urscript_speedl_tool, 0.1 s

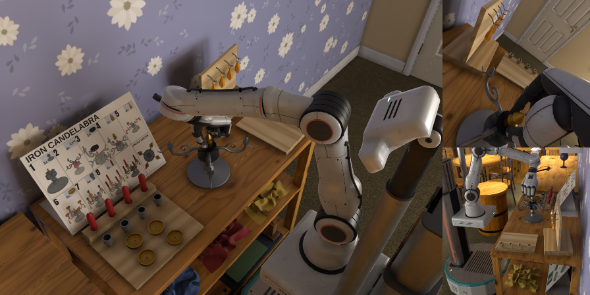R -30 983 981, 2 100 0, 70 -1 71, 9, tips 17 44 176, 25 86 178, 9 63 99, -14 58 88, -30 58 79. Base. Camera 1154, 1 72 69, 100 -1 0

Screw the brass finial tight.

speedl(in_tool([0.000, 0.000, 0.000, 0.00, 0.00, 0.00]), a=5)
rq_move(255)
set_thumb([-0.011, -0.055, 0.011])
set_index([-0.012, 0.059, 0.011])
set_middle([0.000, 0.000, 0.000])
set_ring([0.000, 0.000, 0.000])
set_little([0.000, 0.000, 0.000])
set_base([0.000, 0.000, 0.00])
